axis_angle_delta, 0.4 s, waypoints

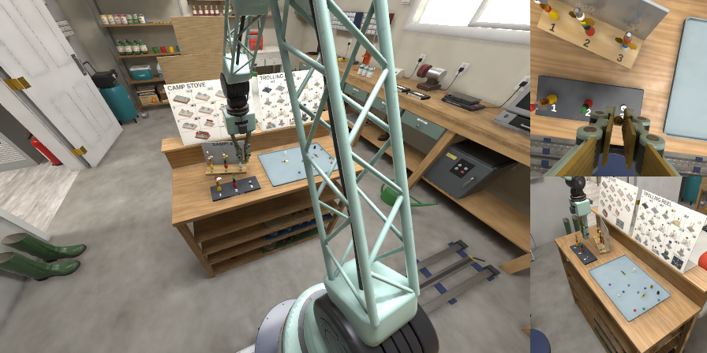R 738 45 1038, 1 -1 -100, 0 -100 1, 13. Camera 57 182 1583, 67 -25 -70, -34 -94 0

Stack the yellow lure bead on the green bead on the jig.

position: -1.2 6.3 -1.2; rotation: 0.93 0.37 0.05 0.9; gripper: 0.9
